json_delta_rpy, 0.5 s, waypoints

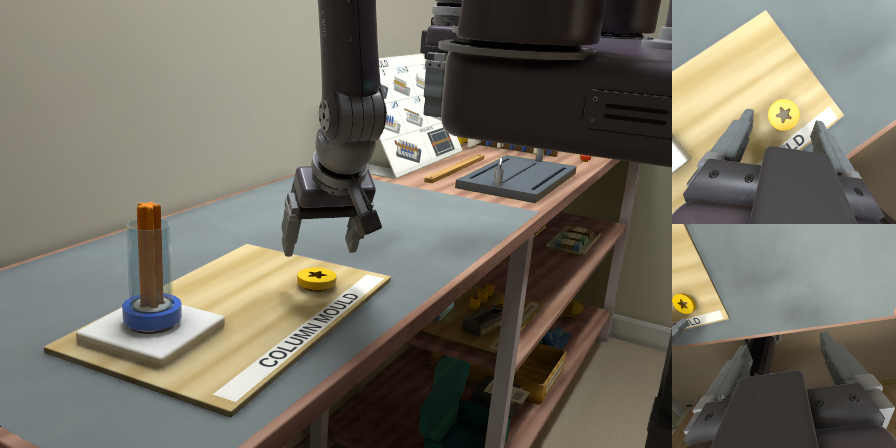R 297 -288 245, 0 0 -100, 0 -100 0, 94. L 349 4 84, 36 -35 -87, -69 -72 0, 80. Base. Camera -110 803 410, 46 -83 -31, -87 -49 5

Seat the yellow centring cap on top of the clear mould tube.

{"right": {"position": {"x": 0.2, "y": -0.3, "z": -0.2}, "rotation": {"roll": -0.1, "pitch": 0.0, "yaw": 0.0}}, "left": {"position": {"x": 12.8, "y": -15.5, "z": -52.9}, "rotation": {"roll": 0.0, "pitch": -0.4, "yaw": -0.3}, "grip": 0.83}, "base": {"forward": 0.0, "left": -0.1, "turn_left": 0.0}}
